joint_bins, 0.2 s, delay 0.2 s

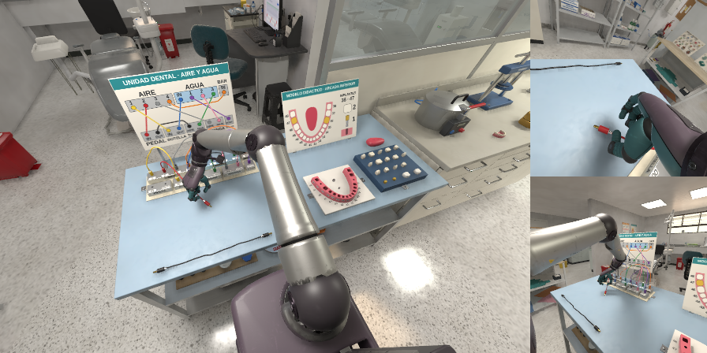R joints 2 73 34 53 -1 79 -107, 571 207 880, -11 -8 -99, -58 81 0, 12, tips 17 28 106, 18 66 107, 7 43 74, -10 40 66, -22 39 59. Torso joints 723. Base. Camera 16 129 1604, 60 -21 -77, -33 -94 0

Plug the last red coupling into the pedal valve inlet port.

128 128 128 128 128 128 128 29 128 128 128 128 127 128 128 128 128 128 128 128 128 128 128 128 128 128 128
